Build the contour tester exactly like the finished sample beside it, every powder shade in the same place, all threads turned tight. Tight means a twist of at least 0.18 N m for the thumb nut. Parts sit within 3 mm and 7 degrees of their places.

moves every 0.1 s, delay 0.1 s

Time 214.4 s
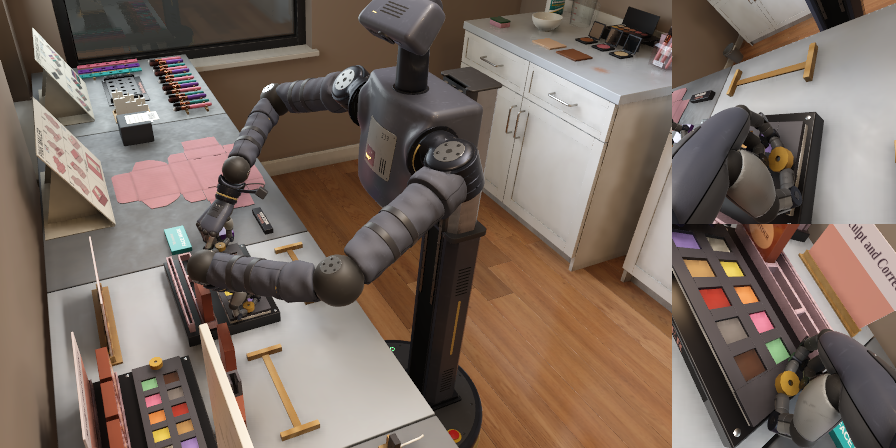C534 R426746576500600500438500421012t516529606i518565607m507545563r490542556l478542551e459678672 L452746517500600500443500418011t518471606i518435607m507455563r490458556l478459551e504679465

R500500500500553501500 L501500500499552499500e471490537
R500500500501555501500 L501500500500554500500
R501499500501545500500 L501500500500543500500
R501499500501523500500t504507498r499501500 L501500499500522499500
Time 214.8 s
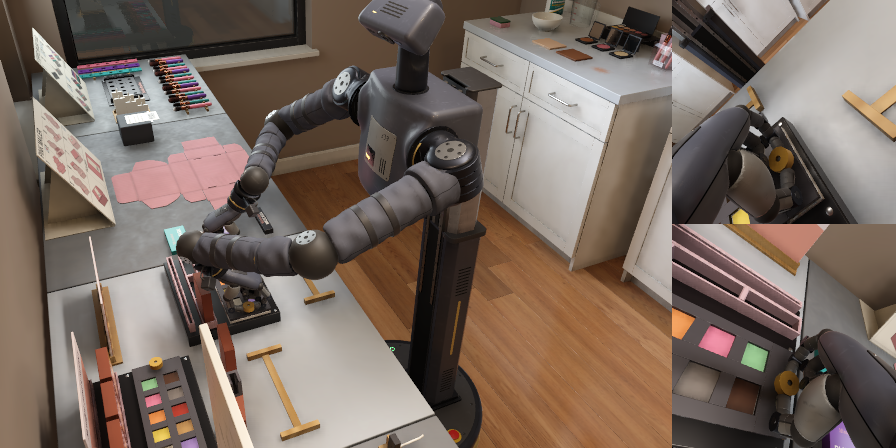C534 R427746576500600499401500486011t515529606i518565607m507545563r490542556l478542551e462695663 L452746518500600499402500481011t519471606i518435608m507455563r490458556l478459551e492676480

R500500500501507500500
R500500500
hold
R500500500501500500500t502504499i500497499 L500500499500499501500t499497499i501505498r500499500
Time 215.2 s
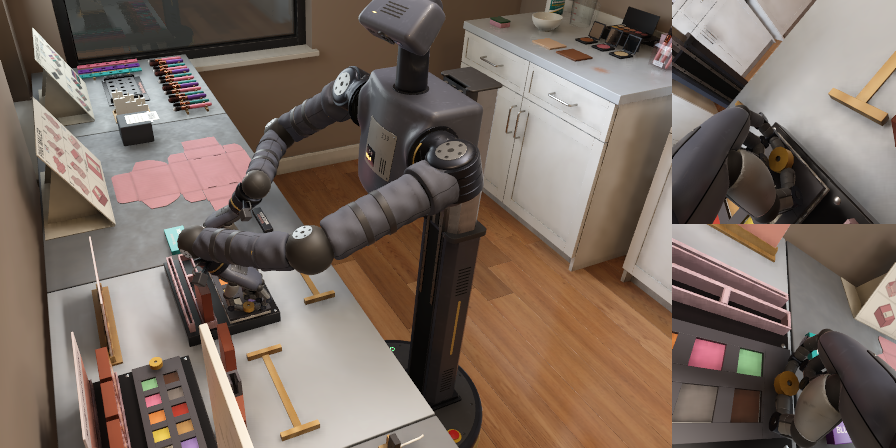C534 R427746576500600499400500498012t515529606i518565607m507545563r490543556l478542551e462699658 L452746518501600499400501492011t519471606i518435608m507455563r490458556l478459551e490675483

R500500500501498500500t500501500i500499500 L500500499500497501500t500499500i500501500r500500499
R500500500500494500500t500499500i500501500 L500500499500493500500t500501500i500499500r500501500
R500500500500488500500t500497500i500502500 L500500499500487500500t500503501i500498500r500501500
R499501500500477500500t500496500i500504500 L500501500500476501500t500504499i500497499e507501486
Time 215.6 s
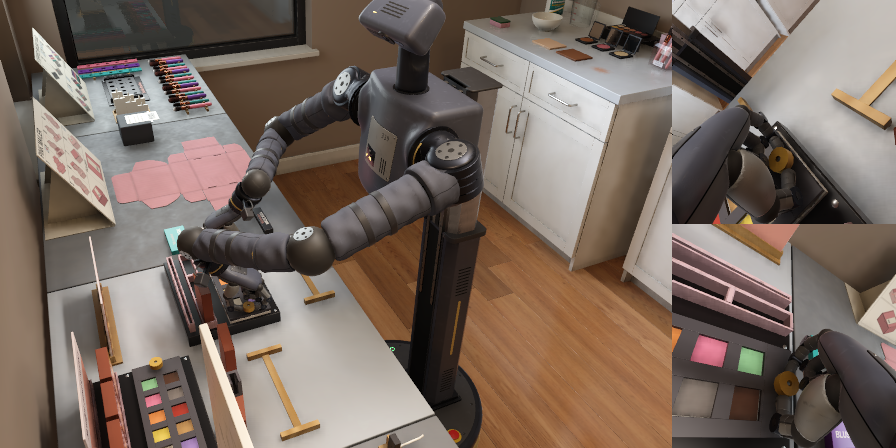C534 R427746576500600500400500493013t514528607i518566607m507545563r490543556l478542551e462699659 L452746517501600499401501487012t519472607i517434608m507455563r490458556l478459551e491676482

R499500499500463500500t500496501 L500501500500462501500t500504500i500497500r500499500
R500500499500454500500t500497500 L499500499500454501500t499503499i499496500
R500500500500453500500 L499500499501454501500e525507467
R500500500500456499500e492468513 L500500500501456501500
